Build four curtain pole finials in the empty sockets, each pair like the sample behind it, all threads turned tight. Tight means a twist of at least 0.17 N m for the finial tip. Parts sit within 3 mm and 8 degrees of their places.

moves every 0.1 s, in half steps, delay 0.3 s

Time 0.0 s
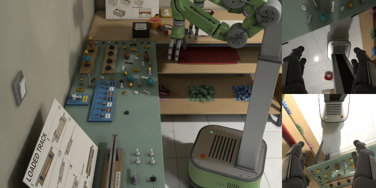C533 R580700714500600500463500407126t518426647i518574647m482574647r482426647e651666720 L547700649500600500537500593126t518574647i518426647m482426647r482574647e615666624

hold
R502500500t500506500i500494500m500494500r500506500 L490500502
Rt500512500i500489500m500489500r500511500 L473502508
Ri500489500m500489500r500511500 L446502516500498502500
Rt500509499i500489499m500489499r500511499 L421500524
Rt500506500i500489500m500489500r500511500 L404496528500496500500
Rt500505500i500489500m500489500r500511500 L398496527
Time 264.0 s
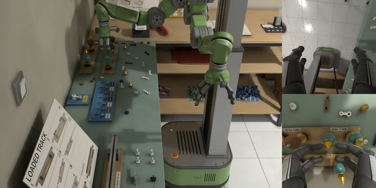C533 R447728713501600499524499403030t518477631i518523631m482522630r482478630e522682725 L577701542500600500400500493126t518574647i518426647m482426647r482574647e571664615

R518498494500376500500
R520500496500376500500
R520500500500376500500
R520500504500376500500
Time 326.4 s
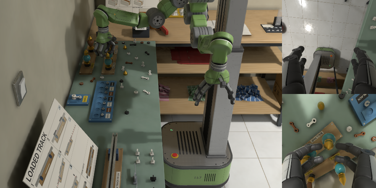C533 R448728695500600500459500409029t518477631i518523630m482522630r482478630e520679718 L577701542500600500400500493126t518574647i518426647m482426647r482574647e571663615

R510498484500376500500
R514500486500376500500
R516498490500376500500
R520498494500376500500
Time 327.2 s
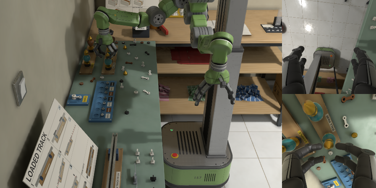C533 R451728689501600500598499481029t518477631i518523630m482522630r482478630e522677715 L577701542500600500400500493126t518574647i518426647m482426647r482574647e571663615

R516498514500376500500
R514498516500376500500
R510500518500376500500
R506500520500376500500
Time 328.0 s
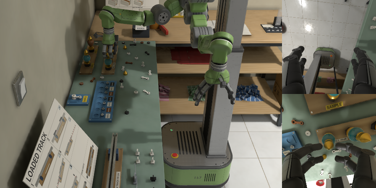C533 R456728693500600501497499600029t518477631i518523630m482522630r482478630e528675719 L577701542500600500400500493126t518574647i518426647m482426647r482574647e571663615

hold
Rt500503500i500497500m500497500r500502500
Rt500506500i500495500m500495500r500505500
hold
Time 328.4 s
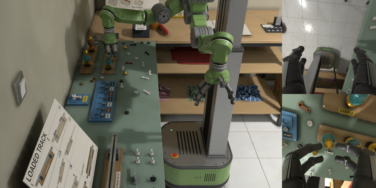C533 R456728694500600501474499597029t518478631i518523630m482522630r482478630e528674719 L577701542500600500400500493126t518574647i518426647m482426647r482574647e571663615

Ri500495500m500495500r500504500
Rt500502500i500495500m500496500r500505500
Rt500498499i500498499m500498499r500501499
Rt500501498i500495497m500496498r500504498
Rt500504497i500492495m500493496r500507496
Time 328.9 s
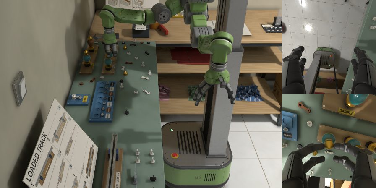C533 R456728694500600501475499597019t518483631i518518631m482517630r482483630e528674719 L577701542500600500400500493126t518574647i518426647m482426647r482574647e571663615

R502500500498508500500t500505497i500491495m500492496r500508496
R502498492500550500500t500507497i500490496m500492497r500508497
R502498486500596500500i500489496
R498498482500620500500t500508498
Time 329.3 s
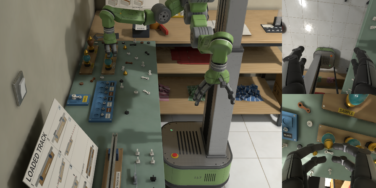C533 R456728694500600501475499597018t518482630i518516630m482511628r482488628e528674719 L577701542500600500400500493126t518574647i518426647m482426647r482574647e571663615

R496500482500624500500t500508497i500488495r500502500
R492500486500624500500t500507497i500490496m500499501r500501501
R488502490500624500500t500505497i500491496m500501501r500499501
R484502494500626500500t500504498i500493497m500503502r500497502
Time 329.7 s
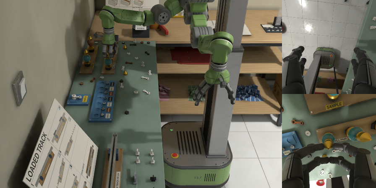C533 R456728691501600501541499591017t518483631i518516631m482506626r482493626e526676717 L577701542500600500400500493126t518574647i518426647m482426647r482574647e571663615

R484502496500626500500t500503499i500494498m500504502r500496502
R482502502500624500500t500502499i500495498r500496502
R482502506500624500500i500496498m500503501
R484500510500624500500i500497499m500503501r500498501
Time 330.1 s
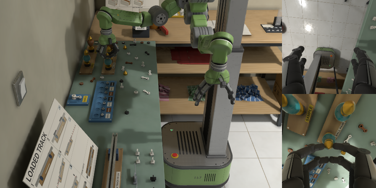C533 R453728689501600500597499525017t518483631i518516631m482508628r482491628e523677715 L577701542500600500400500493126t518574647i518426647m482426647r482574647e571663615

R486500514500626502500
R490500516500624502500i500495498m500499500r500501500
R492500518500624500500t500504498i500493497m500497499r500502499
R496500520500624500500i500492497m500496498r500503498
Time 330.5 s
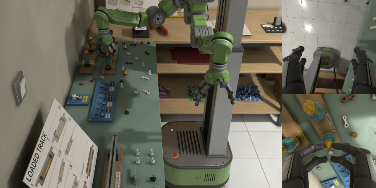C533 R449728689501600500580499440017t518483631i518516631m482512629r482488629e520677716 L577701542500600500400500493126t518574647i518426647m482426647r482574647e571663615

R500500522500626500500
R506500522500624502500
R510500520500624502500i500493497
R514500518500624500500
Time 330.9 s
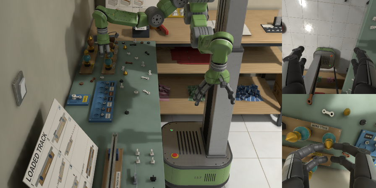C533 R447728693500600500503500400017t518483631i518516631m482509628r482490628e519678717 L577701542500600500400500493126t518574647i518426647m482426647r482574647e571663615

R516500516500626500500m500501500
R520500512500626500500i500494498m500501501r500499501
R520500508500616500500t500503499i500496498
R514500504500574500500t500501499i500498499m500500501r500499500
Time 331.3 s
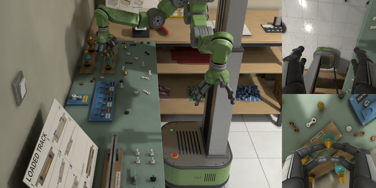C533 R449728697500600500423499436017t518483631i518516631m482508628r482491628e522682719 L577701542500600500400500493126t518574647i518426647m482426647r482574647e571663615

R506500502500528500500t500499500i500501500m500500499
Rt500498500i500501500m500501499r500499499
R502500502500500500500t500497500i500502500m500502499r500498500
R502500502t500497500i500503500m500503500r500497500
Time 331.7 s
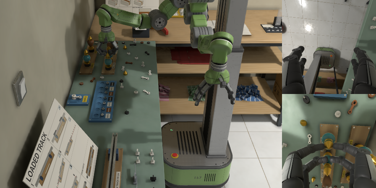C533 R452728698499600500400499497017t518483631i518516631m482509629r482490628e524683719 L577701542500600500400500493126t518574647i518426647m482426647r482574647e571663615

Rt500495500i500506500m500508501r500492501
Ri500507500m500510502r500491502
Rt500498500i500504500m500509502r500491502
Ri500501500m500506502
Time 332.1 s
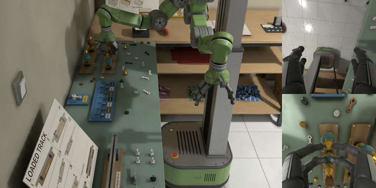C533 R452728698499600500400499498022t518480631i518518631m482511628r482488628e524683719 L577701542500600500400500493126t518574647i518426647m482426647r482574647e571663615

Ri500499500r500497501
Rm500502501
R500498502500492500500
R494498500500450500500
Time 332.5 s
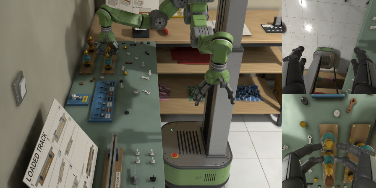C533 R452728698499600500400499498031t518477631i518524631m482521630r482479630e524683719 L577701542500600500400500493126t518574647i518426647m482426647r482574647e571663615

R486498496498404500500
R484500492498382500500
R486498490500376500500
R490498488500376502500
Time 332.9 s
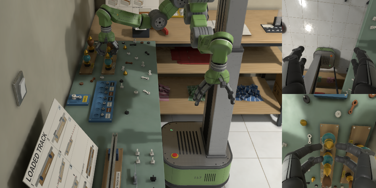C533 R451728697499600500403499474030t518477631i518523631m482522631r482478630e523682719 L577701542500600500400500493126t518574647i518426647m482426647r482574647e571663615

R494498486500374500500
R498498484500376500500
R502498484500376500500
R506500484498376500500
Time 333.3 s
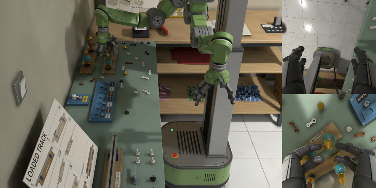C533 R447728695500600499459499409030t518477631i518523631m482522631r482478630e520679718 L577701542500600500400500493126t518574647i518426647m482426647r482574647e571663615

R508500484498376500500
R512498486500376500500
R516498490500376502500
R520498494500374502500
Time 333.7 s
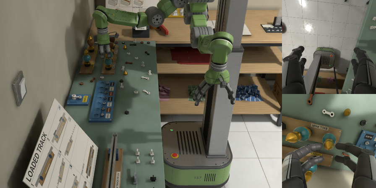C533 R448729691501600499546499411030t518477631i518523631m482522631r482478630e519677716 L577701542500600500400500493126t518574647i518426647m482426647r482574647e571663615

R520500498500376500500
R520498502500376500500
R520500506500376500500
R518498510500376500500
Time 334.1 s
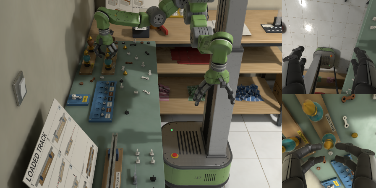C533 R451728689500600500598500481030t518477631i518523631m482522631r482478630e522677716 L577701542500600500400500493126t518574647i518426647m482426647r482574647e571663615

R518498512500374500500
R514498516500374500500
R510500518500376500500
R506500520500376498500
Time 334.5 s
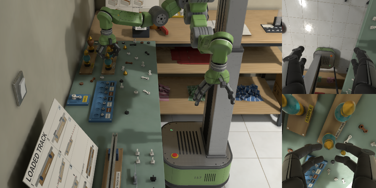C533 R454728690500600501576499565030t518477631i518523631m482522631r482478630e526676717 L577701542500600500400500493126t518574647i518426647m482426647r482574647e571663615

R504500520500384500500
R502498512500426500500
R502498506500470500500
hold
